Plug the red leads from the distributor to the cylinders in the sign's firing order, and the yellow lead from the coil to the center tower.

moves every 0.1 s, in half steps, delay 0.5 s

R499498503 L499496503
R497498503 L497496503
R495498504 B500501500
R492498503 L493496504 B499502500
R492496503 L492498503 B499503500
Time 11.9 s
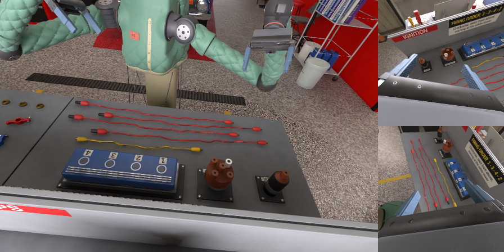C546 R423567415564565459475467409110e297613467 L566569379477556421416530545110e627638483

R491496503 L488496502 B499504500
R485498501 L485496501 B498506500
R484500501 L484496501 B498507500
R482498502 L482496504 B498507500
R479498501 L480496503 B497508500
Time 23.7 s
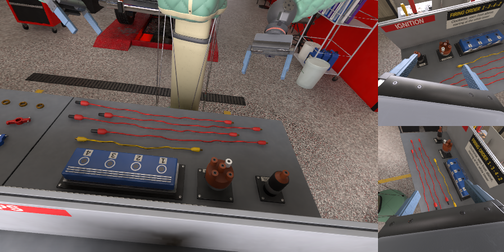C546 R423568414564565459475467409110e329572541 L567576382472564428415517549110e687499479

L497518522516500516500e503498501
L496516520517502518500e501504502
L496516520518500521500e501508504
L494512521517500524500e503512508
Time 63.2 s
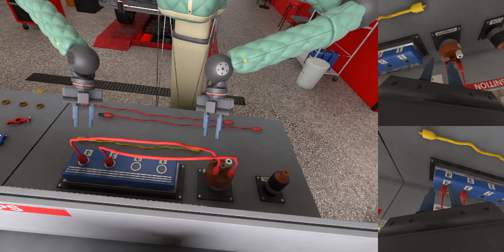C546 R421625362491588454588529538032e346539479 L532619353504589454585473454031e641528423

R479512524522480520500 L490518527520520478500e450506471
R479516520522480520500 L491522524520520478500
R482520517522478520500 L493522522520520478500
R483522512522478522500 L494524519520520478500
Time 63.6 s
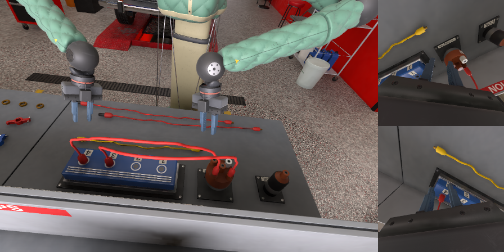C546 R418625367483593467575534557032e347532476 L530622360513593467571468437031e635525418

R484522510522480522500 L493524515519520476500
R485522507522478520500 L494526513519522476500
R485522505522478520500 L494526508520520478500
R485522505522478520500 L494526508520520478500
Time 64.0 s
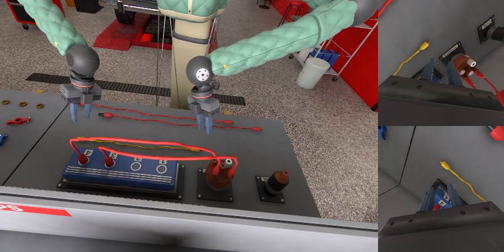C546 R413630372472594480557533575032e350529472 L528628365526594479552468421031e627526413

R486522503522480520500 L494526506520522478500e430510473
R486522503520480521500 L496524506520520478500
R486520503520478523500e552508461 L496524506519520476500
R486520503522478520500 L496524506519520476500
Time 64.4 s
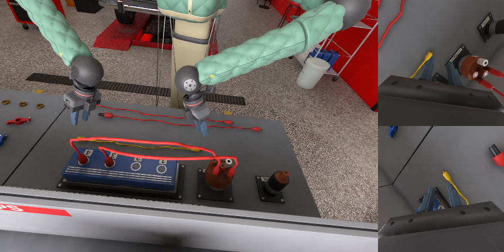C546 R410635373461591489541528587032e357528465 L527633367537592487537473411031e616527408

R488520502522478520500 L495524504520522478500
R486524503522478520500 L495526504520522478500
R486524503522480520500 L495524504518520479500
R488520502517484518500 L495520504513514483500
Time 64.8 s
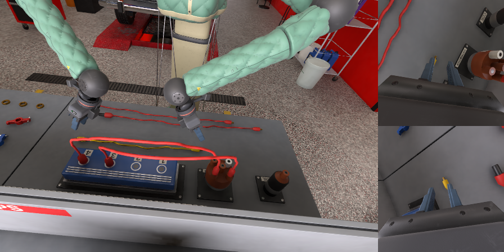C546 R407641373448585496523518596032e364529459 L527640368551586494518483403031e604529404

L495510504508508491500
R499498503501498502500
hold
hold
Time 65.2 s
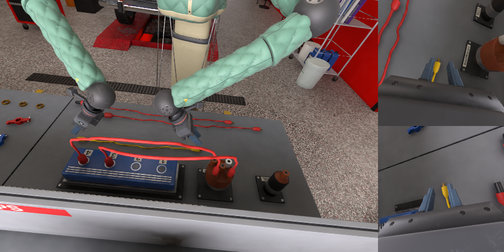C546 R404646372436577500505504600032e373530453 L526646368564577498501497400031e592533401

R499518504500502500500 L503518501
R499540504500504500500 L504538501499502498500
R501546504500504500500e535544490 L503544501
R501540504e533538491 L501538502
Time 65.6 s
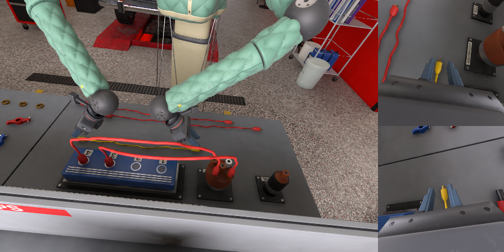C546 R404647372433574501501500600032e375531452 L525647368567575498497500400031e589534401

R501528504e527534493 L501530502
R499522504 L499522504
R499510504 L499508504
L499500503
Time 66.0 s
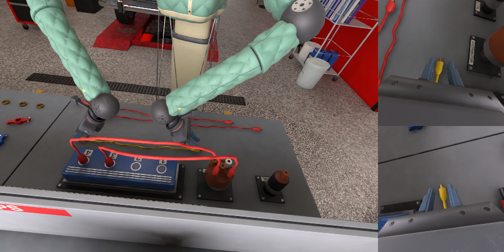C546 R404656373433574502503500600032e378536452 L526655368567574497496500400031e587538401

hold
R498496501500500500468 L499496503498500501469
hold
L501498502500500500500
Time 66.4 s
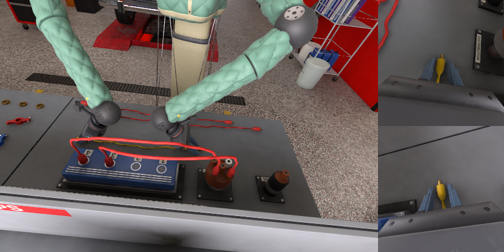C546 R404660373433574502503500600032e380540451 L526660368567574497496500400031e585541402

hold
hold
hold
hold
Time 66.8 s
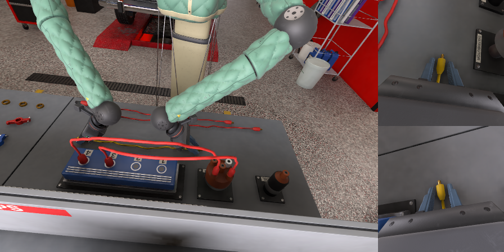C546 R404660373433574502503500600029e380540451 L526660368567574497496499400017e585541402

hold
R511478502 L507476502e495492498
R525456504499502498500 L513454502498500501500e507476496
R537438504494506494500 L519436500496496506500
R542432507490510491500 L520434504491490511500
R549420502485514486500e491474499 L520432502487484517500
R551420502481518481500e486474503 L517438501484482520500
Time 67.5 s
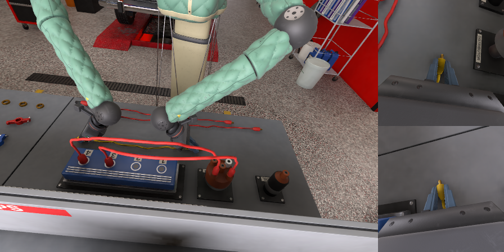C546 R404660373433574502503500600016e380539451 L526660368567574497496500400016e586540402

R555420500480522477500e482478508 L516438497481480524500
R555426500480522477500e487484506 L515442499482480523500
R562430496478522478500e494486502 L518442496483480525500
R570434493478522478500 L521444495481480525500
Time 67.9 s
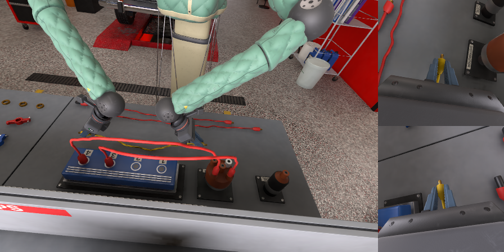C546 R412646373437578501509505599016e376531452 L530647368562578496501494400016e599531403

R578442488478522478500 L527448493481480524500
R581450485478520478500 L530450490482482523500e558484529
R585462482478520478500 L535456486482482523500e559482531
R590470480478520478500 L538458483481480524500
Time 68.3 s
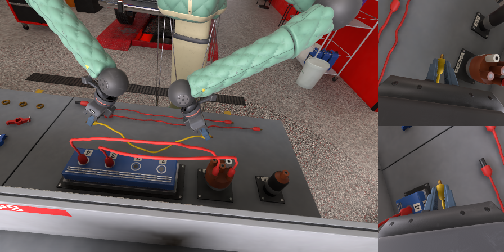C546 R425630373450587497526518595016e370524454 L534634367549587493518483403016e615524408

R591480475478520478500e543526477 L542466479481480524500
R590482472478520478500e547524476 L545466476481480524500
R594490472478520478500e549530477 L547474476481480524500
R590494473478520478500 L547480476482482523500
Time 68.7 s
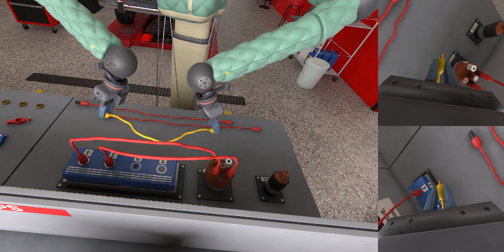C546 R442618369464592489545528585016e372524453 L541624365534593487535475410016e632519416

R590488472478520478500 L548482473482482523500
R590490472478520478500 L548486473481482524500
R590490472478520478500e562534477 L548486473480482522500
R592490471476522479500e562532479 L549486471481480524500
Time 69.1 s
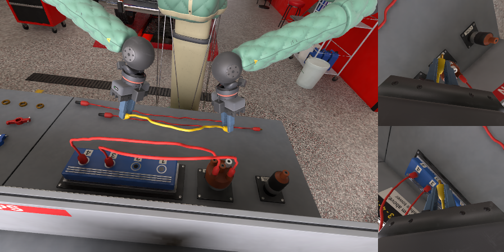C546 R463615363476595478562532572016e379528449 L550617359519595477554470421016e647518426

R590488472476520479500e565536480 L549488471481480524500
R590488472478520480500e571538480 L549488471481482524500
R590486472478520478500e574536481 L549486471481482524500
R590488473478520478500e575540485 L552488472482480523500
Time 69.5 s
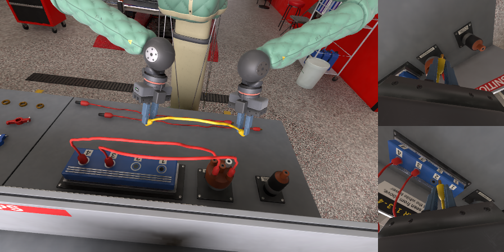C546 R483613356487593466577531555016e389535445 L561614353506594466569471434016e660518437

R590488472476520479500e580538486 L551488470482480523500
R588490472476520479500e584538486 L549490471481482524500
R589490470476522479500e591536488 L550494468481480524500
R588494468478520478500 L550498466481480524500
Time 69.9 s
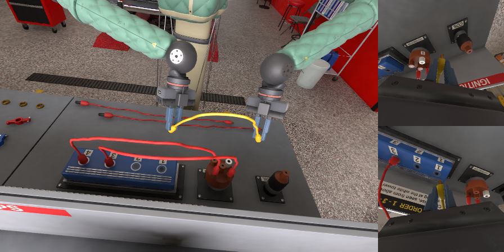C546 R504611349495588452589525537016e402541442 L573612346496588453583477449016e669519448

R583506463478520480500 L547508463480480522500
R572520463479518482500 L538518464482482521500
R542532469485512488500e576536506 L521530470488488515500
R511538475492506494500e553524505 L505536477494494506500
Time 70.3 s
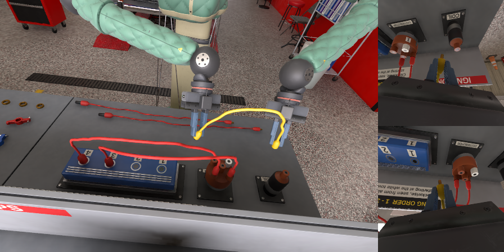C546 R523610342500579438597515519016e417548439 L584611338489580440593487465016e674520456

R494532483497502497500e537518504 L495528485496498501500
R493522492 L496516493
R497506499 L497504499
L499500503
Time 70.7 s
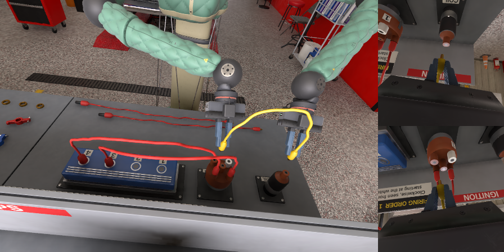C546 R541613334501569427600502503016e433557439 L594614330486569429598499479016e675524458

hold
R499496503
hold
hold
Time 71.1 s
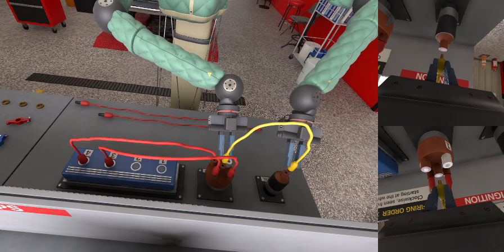C546 R541620330501567426600500501016e436559440 L594620326486567427598500481016e673526455

R496496501
L495494504
hold
hold
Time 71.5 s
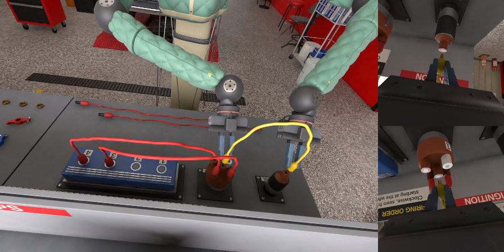C546 R541620330501567426600500501016e436559440 L594621326486567427598500481016e673526455

hold
R499502504497500499500 L501504504499500503500
R499508504 L501510504
R499510504 L499510504
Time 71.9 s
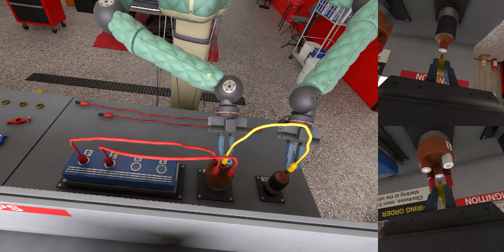C546 R541620329501567426600500501016e436559440 L593620326486567427598500481016e673526455

R499510504 L498508505
R499514504 L499512504
R499516503 L499516503
R499510503 L499514503
hold
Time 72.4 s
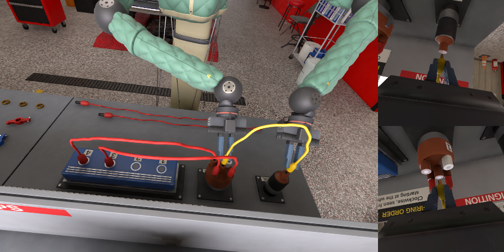C546 R541621330501566425600500501016e436560441 L594622326485567427598501481016e673527455

hold
R499514503 L501516502
R499524503 L501526502
R499530503 L501532502e482514479
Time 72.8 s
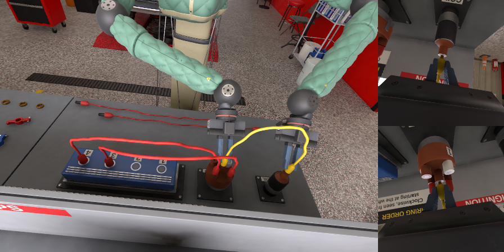C546 R541624330501566425600500501016e437562441 L594625327485566427598501481016e672529455

R499530503 L501538502e482512477
R497534503e524510502 L501536502
R497536503
R497528503 L501528502
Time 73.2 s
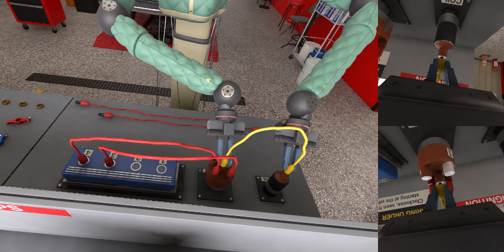C546 R541626330501565424600500501016e438563442 L594625327485565426598501481016e672529455

R497518503 L501518502
R497506503 L501508502
R497496503 L501498502
R497494503 L501496502
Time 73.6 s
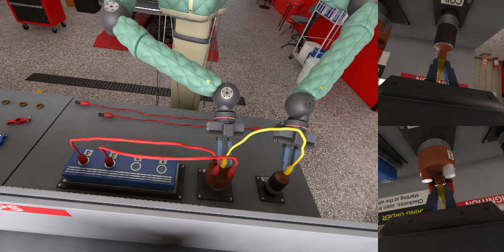C546 R541626330501564423600500501016e439563442 L594626327485564425598500481016e671530453

hold
hold
hold
hold
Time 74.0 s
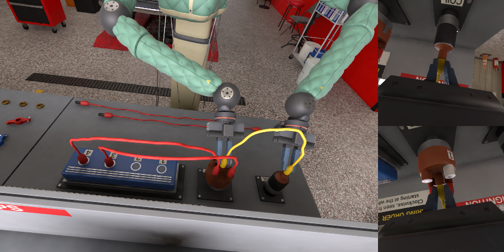C546 R541626330501565424600500501016e438563442 L594626327484565426598501480016e672529454

R498494505500500500513 L501496502499498498515
hold
L501496502500500500500
hold
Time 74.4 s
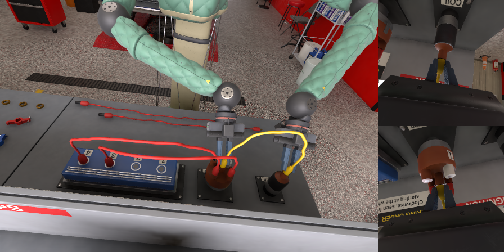C546 R541626330501567425600500501016e437563441 L594626327485567427598501480016e672528454

R498492507 L501494508
R499480522 L503482522
R496466539e494490494 L506468536
R488456557501498502500 L505456551
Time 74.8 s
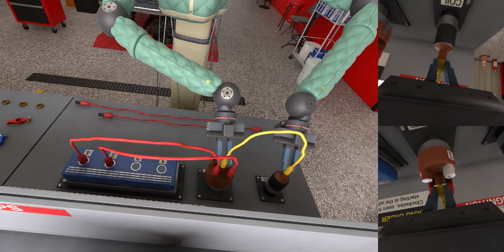C546 R541626330501567425600500501029e437563441 L594626326485567427598501481031e672528454

R476454565506494504500 L506456561502502495500
R452468565513488513500e449476498 L505468564511510488500
R434482561519484519500e441468499 L504482560517516482500
R424496556522480522500e441466499 L501494552519518476500
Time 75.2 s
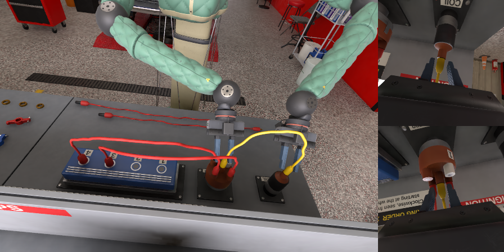C546 R541623333501567425600500501029e433561441 L595624329485567427598501481031e675526457

R421502552524478521500e441464501 L500500551519520476500
R421504548524478521500e446466504 L502500550520520478500
R421504548524478521500e453466503 L504500554520518478500
R421504548523478524500 L502502554519518476500
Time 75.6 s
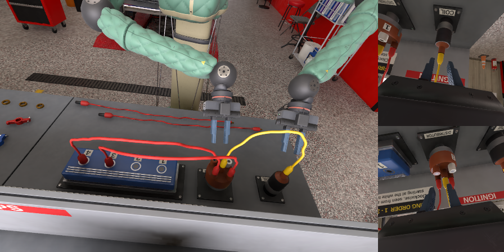C546 R532615347501572431599508509029e418556441 L596616343486572432597494475031e680521465

R419502549523478524507 L501502552519518476500
R417504549524480521500 L500506551519518476500
R419504547524480521500e459470510 L500508551519518476500
R421506546524478521500e465468508 L500510549520518478500
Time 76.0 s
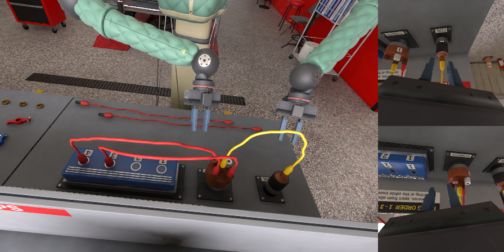C546 R515616358499583444594520528029e403547443 L597617354491583446590483459031e682518468

R418504545522478522500e465470510 L503512547520518478500
R419508547522480522500e473472507 L503516547519518476500
R419512547525480523500 L503518547519518476500
R419516547525478523500 L503518546519518476500
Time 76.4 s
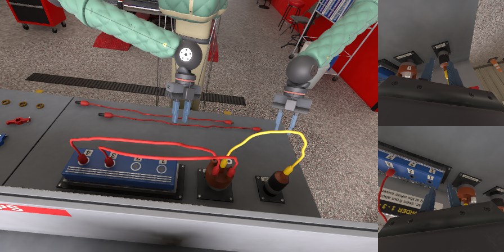C546 R500617367493590456585528544036e391540446 L597618363499590457581476446031e682517468

R421520546522478522500 L505520545519518476500
R421524546522480522500 L502522544519518476500e476508462
R424528545524480521500 L503524541520518478500e476506462
R424532543524478521500 L505524539519518476500
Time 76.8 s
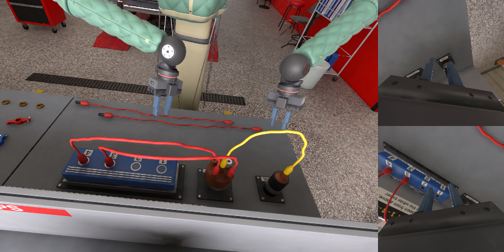C546 R483619376484594470572532562036e381533449 L598622374510595471567472432031e680518465

R428534542522478522500e496496501 L505526539518518477500
R428536542522480522500e498498501 L504528537519518476500
R429532539522480522500 L503526535520518478500
R427534540522480522500 L503526535519518476500
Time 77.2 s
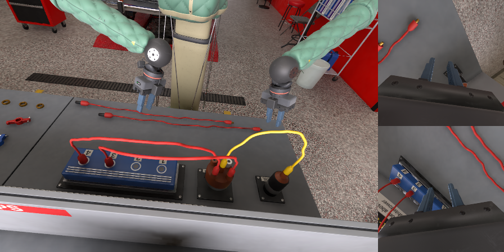C546 R463625387470594485552530580036e375530452 L599628384524596484550473418031e677519460

R426534542522480522500e502504499 L503526535518518477500
R426536542522478522500e505498496 L504528537519520476500
R427534540522478522500 L504528537519520476500
R430532537520480521500 L503526535519518476500
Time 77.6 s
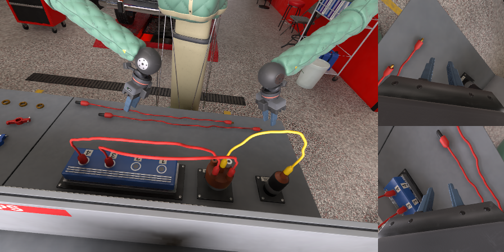C546 R450632395458591493536523590036e371528454 L600634390537592492535478409031e673522454

R434530535519482519500 L503526533518516477500
R446522529513486514500 L502524531516516480500e461518459
R463514521508492510500 L503520527512512485500
R481506513504496505500 L501510516506506492500
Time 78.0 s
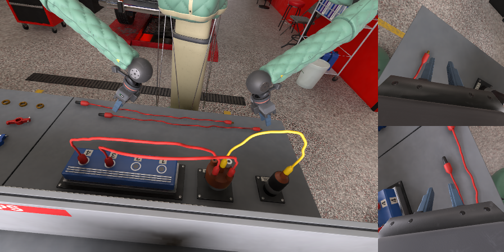C546 R432641404443582501516510598036e370527455 L602641398554584499517488402031e667526447

hold
L499496503
hold
hold
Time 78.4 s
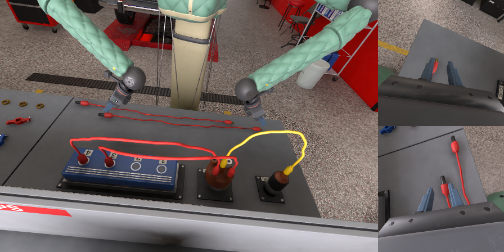C546 R420647410434575503505501600036e368528456 L602647404566575502504498400031e661529440

hold
hold
R499500503
hold
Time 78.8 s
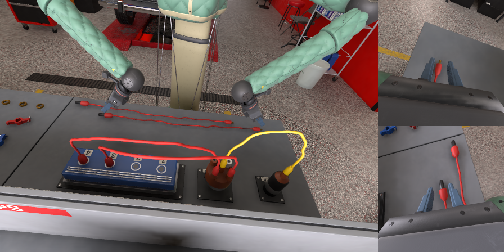C546 R420647410433575503504500600036e368528456 L603648405567575502504499400031e660530440

hold
R501500502 L501500502
R501518504500498500500 L498518501502506499500
R503536503e527526487 L496536501502512499500
R501544502500498500500e526532489 L496542501502510499500
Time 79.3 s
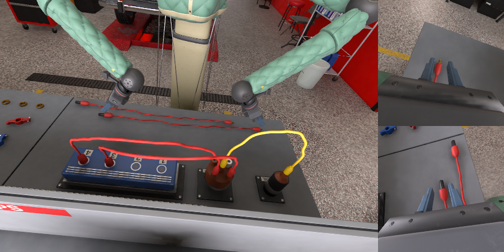C546 R420648410434575503504500600036e368528456 L602648405567575502504499400031e660530440

R500536500500498500500 L499536503500504500500
R499530504 L499528503
R499522504 L499520504
R499512503 L499510504
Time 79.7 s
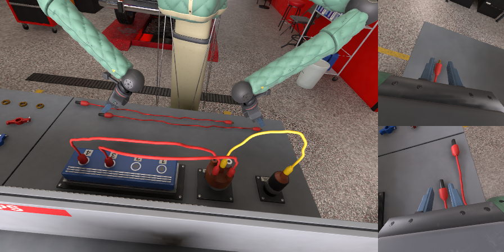C546 R420651410433575502503500600036e370531455 L602651405567575500500500400031e658532438

hold
hold
R499498503500500500464 L498496501500500500469
hold
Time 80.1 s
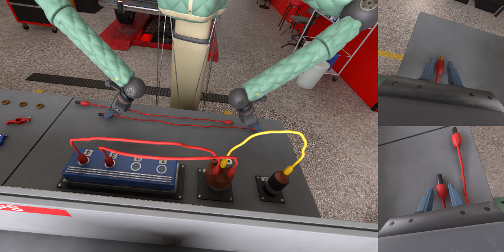C546 R420659410433574502503500600036e372536455 L602659405567574498497500400031e656535437

hold
hold
hold
hold
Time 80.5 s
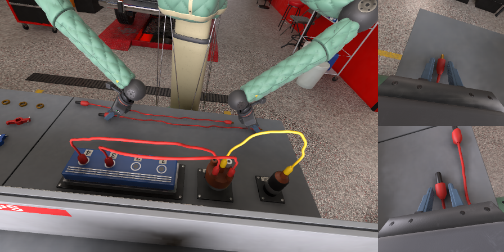C546 R420660410433574502503500600036e372536455 L602660405567574498497500400031e656535437

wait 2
R505474496 L495476498
R513452487497502499500 L490452491498498501500
R519434483494506494500e498468494 L484436484494494506500
R523430482489510487500e491466499 L482432483490490514500
R524424477483516482500 L480432484486486520500
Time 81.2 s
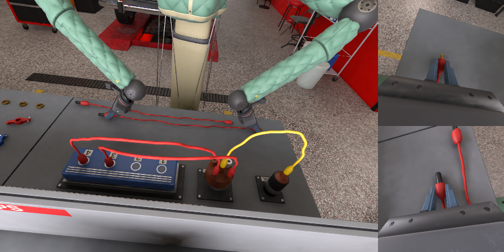C546 R420660410433574502503500600022e372536455 L602660405567574498497500400016e655535437

R526428476480520477500 L482436483482482523500e527470523
R526432476479520475500 L481440481481480524500
R527434474479520475500 L478440480481480525500
R532436470479520475500 L476444479481480525500
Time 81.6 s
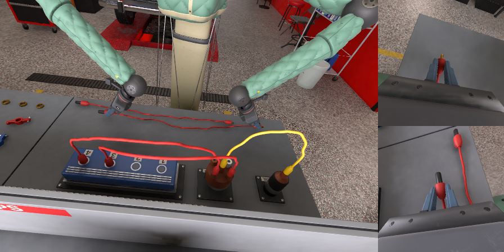C546 R424650407436577501505503600022e370529455 L600650402564577498500497400016e660530440

R539440466479520475500e493490504 L475446477479480526500
R541446461479520475500 L473448471479480526500
R546450455479520475500 L468450467481480525500
R550460454479520475500 L464454464481480525500
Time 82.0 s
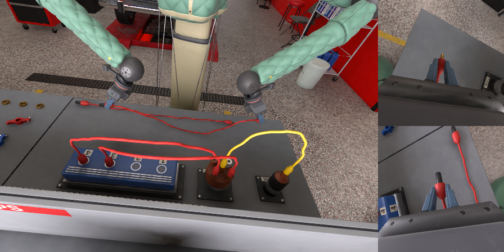C546 R430633400451587497523517596022e362523460 L595635397548587495517484403016e668524447

R551466451479520475500 L462460462481480524500
R554472448477520476500e519518487 L459464459479480526500
R558480446477520476500e526522483 L457468455479480526500
R560486446477520476500e530530481 L456472452479480526500
